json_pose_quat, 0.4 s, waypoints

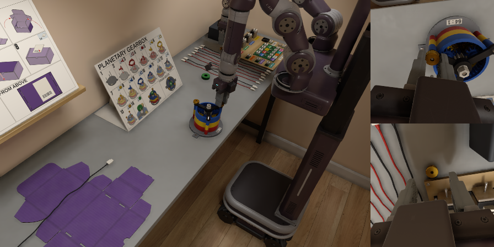R 580 -285 61, -1 0 -100, 1 -100 0, 56. L 287 288 114, 0 0 -100, 28 96 0, 24. Base. Camera -123 1292 948, 37 -64 -67, -83 -55 7
{"right": {"position": [0.580, -0.285, 0.061], "rotation": [0.002, -1.000, -0.003, 0.005], "gripper": 0.056}, "left": {"position": [0.287, 0.288, 0.114], "rotation": [0.002, 0.141, 0.990, 0.002], "gripper": 0.024}, "base": [0.000, 0.000, 0.000]}

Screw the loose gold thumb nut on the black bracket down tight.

{"right": {"position": [0.580, -0.284, 0.061]}, "left": {"position": [0.285, 0.291, 0.114], "rotation": [-0.001, 0.541, 0.841, 0.008], "gripper": 0.014}}
